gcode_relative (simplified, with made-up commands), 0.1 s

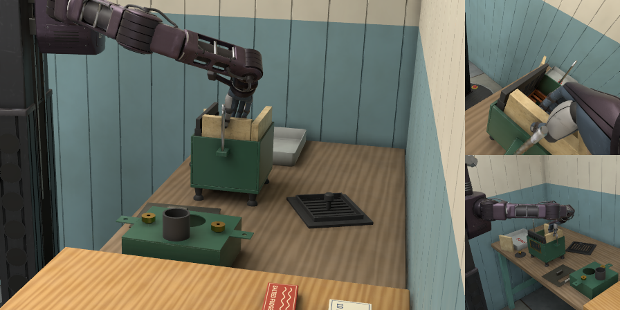R 474 -214 215, -25 5 -97, 5 100 4, 13, tips 13 26 104, 17 52 105, 3 51 105, -11 48 103, -23 48 92. Base. Camera 516 -1966 683, -1 95 -30, 100 2 3

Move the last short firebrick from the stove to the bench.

G91 G1 X0.0 Y-0.2 Z22.2 A0.0 B0.0 C0.0 S0.4
